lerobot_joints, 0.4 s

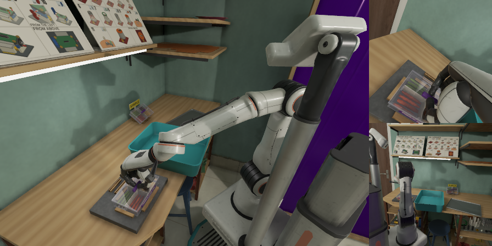R joints -67 -9 124 -48 43 47, 320 435 69, 5 1 -100, 83 55 5, 0, tips 24 52 154, 26 80 157, 9 63 89, -14 61 79, -31 59 72. Torso joints 316. Base. Camera -177 585 652, 69 -52 -49, -58 -81 4
{"j1.pos": -66.5, "j2.pos": -9.2, "j3.pos": 124.1, "j4.pos": -48.4, "j5.pos": 42.6, "j6.pos": 46.6, "grip.pos": 0, "thumb_x.pos": 24.3, "thumb_y.pos": 52.1, "thumb_z.pos": 154.3, "index_x.pos": 25.8, "index_y.pos": 79.6, "index_z.pos": 156.8, "middle_x.pos": 9.2, "middle_y.pos": 63.5, "middle_z.pos": 89.1, "ring_x.pos": -14.2, "ring_y.pos": 60.9, "ring_z.pos": 79.0, "little_x.pos": -31.2, "little_y.pos": 59.2, "little_z.pos": 71.7, "t1.pos": 316.2, "forward.pos": 0.0, "left.pos": 0.0, "turn_left.pos": 0.0}

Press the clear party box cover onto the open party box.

{"j1.pos": -65.0, "j2.pos": -8.5, "j3.pos": 123.8, "j4.pos": -45.4, "j5.pos": 41.4, "j6.pos": 44.2, "grip.pos": 0, "thumb_x.pos": 26.5, "thumb_y.pos": 66.2, "thumb_z.pos": 147.6, "index_x.pos": 28.6, "index_y.pos": 66.3, "index_z.pos": 148.8, "middle_x.pos": 9.3, "middle_y.pos": 63.5, "middle_z.pos": 89.1, "ring_x.pos": -14.4, "ring_y.pos": 61.3, "ring_z.pos": 78.7, "little_x.pos": -30.6, "little_y.pos": 59.2, "little_z.pos": 71.7, "t1.pos": 316.2, "forward.pos": 0.0, "left.pos": 0.0, "turn_left.pos": 0.0}
